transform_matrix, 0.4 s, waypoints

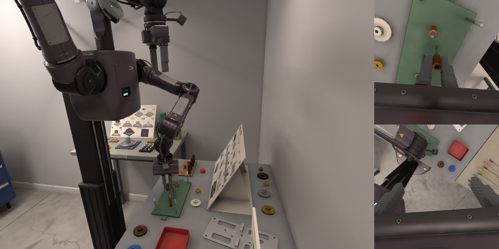R 333 -139 606, 0 1 -100, 59 -81 -1, 110. L 290 -53 88, -1 1 -100, -96 -27 0, 13. Base. Camera 579 -796 622, -23 93 -30, 97 22 -5
right matrix: 0.806 0.592 -0.003 0.333 0.592 -0.806 0.006 -0.139 0.001 -0.007 -1.000 0.606; gripper: 0.110
left matrix: 0.265 -0.964 -0.005 0.290 -0.964 -0.265 0.009 -0.053 -0.010 0.003 -1.000 0.088; gripper: 0.013
base: 0.000 0.000 0.000

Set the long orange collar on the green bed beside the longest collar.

right matrix: 0.806 0.592 -0.003 0.333 0.592 -0.806 0.005 -0.139 0.000 -0.006 -1.000 0.606
left matrix: 0.265 -0.964 -0.005 0.289 -0.964 -0.265 0.006 -0.053 -0.007 0.003 -1.000 0.059; gripper: 0.000
